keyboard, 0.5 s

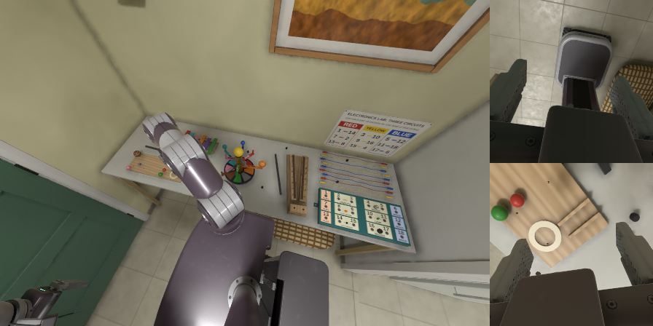R -420 802 538, -13 98 12, 70 0 72, 94. L -507 610 -99, 0 100 0, 26 0 97, 94. Base. Head -75 58. Camera 923, 0 85 53, 100 0 0

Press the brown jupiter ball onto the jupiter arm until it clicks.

R> a1 B 138 -2 -0.1
